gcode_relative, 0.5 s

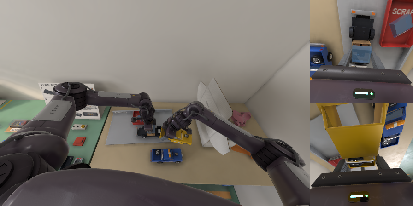R 410 24 143, 0 38 -93, -100 0 0, 71. L 447 123 92, 6 -4 -100, 97 22 5, 54. Base. Camera 132 17 761, 63 14 -77, 22 -98 0

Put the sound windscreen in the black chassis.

T1 G91 G1 X0.0 Y0.0 Z0.0 A0.0 B0.0 C0.0 S61.6
T2 G91 G1 X1.6 Y0.2 Z-11.1 A0.0 B0.0 C0.0 S47.8
